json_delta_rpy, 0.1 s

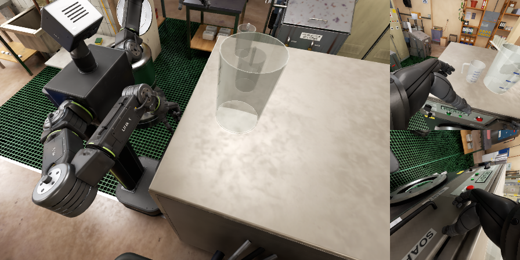R 391 -50 1325, 52 -21 -83, -6 96 -28, 57, tips 13 5 105, 20 74 106, 6 75 105, -8 34 55, -18 33 50. L 364 273 1596, 37 -65 -66, -88 -48 -1, 81, tips 13 10 103, 18 -89 104, 3 -89 105, -11 -90 102, -24 -88 86. Camera 603 -439 1927, -18 53 -83, 95 31 -1

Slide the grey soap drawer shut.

{"right": {"position": {"x": -7.0, "y": 12.8, "z": -2.0}, "rotation": {"roll": 0.3, "pitch": -1.6, "yaw": 1.0}, "grip": 0.70}, "left": {"position": {"x": 0.2, "y": -0.7, "z": 0.1}}}
